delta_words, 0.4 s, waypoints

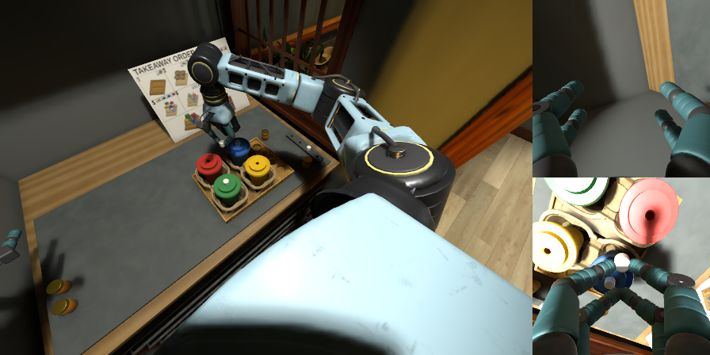R -132 435 436, 0 100 0, -94 0 35, 11, tips 18 -12 130, 19 15 131, -19 4 128, -19 -6 128. L -542 346 123, -45 30 84, -2 94 -35, 83, tips 19 50 131, 19 -49 131, -19 -50 131, -19 50 131. Base. Head -45 57. Camera 1475, 0 84 54, 100 0 0

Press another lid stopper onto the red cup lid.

R left 53 down 22 near 31 tipaway 0 close 11t500515493i500475488m500484491r500515492 L left 1 near 1 tipaway 0t500501500r500500500 B500500500 E501500
